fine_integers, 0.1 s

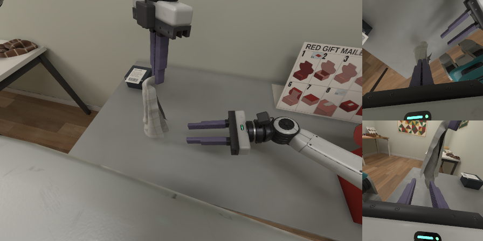R 374 64 166, -19 95 -24, 98 20 0, 41. L 419 178 323, -18 10 -98, -48 -88 0, 2. Base. Head 18 55. Camera 139 22 575, 55 18 -82, 31 -95 0
37357,6395,16553,-12160,-14933,-9535,4126,41937,17805,32334,-29787,7581,3085,203,0,0,0,3140,9605

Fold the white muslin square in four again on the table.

36332,8902,16254,-12173,-14934,-9540,3526,41932,17823,32309,-29788,7600,3088,22,-9,4,2,3138,9604
